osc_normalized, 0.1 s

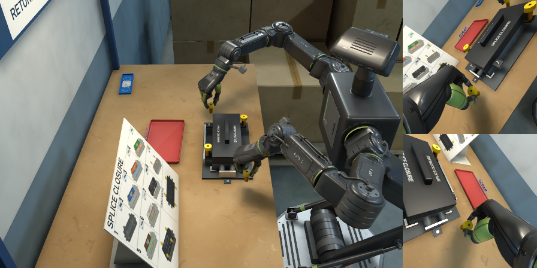R 519 -195 73, 0 0 -100, 80 59 0, 9, tips 15 30 124, 15 64 125, 7 45 63, -10 42 56, -22 42 51. L 398 191 75, -1 1 -100, -91 40 1, 10, tips 15 -29 124, 15 -63 125, 7 -45 63, -10 -42 56, -22 -42 51. Base. Camera 490 1133 996, 4 -78 -63, -100 -3 -2

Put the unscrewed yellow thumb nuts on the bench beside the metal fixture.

[-0.002, -0.009, -0.056, -0.005, 0.003, -0.052, 1.00, 0.000, 0.000, 0.000, 0.000, 0.000, 0.000, 0.000, 0.000, 0.000, 0.000, 0.000, 0.000, 0.000, 0.000, 0.000, -0.002, 0.014, -0.053, 0.005, -0.005, -0.059, 1.00, 0.000, 0.000, 0.000, 0.000, 0.000, 0.000, 0.000, 0.000, 0.000, 0.000, 0.000, 0.000, 0.000, 0.000, 0.000, 0.000, 0.000, 0.000]
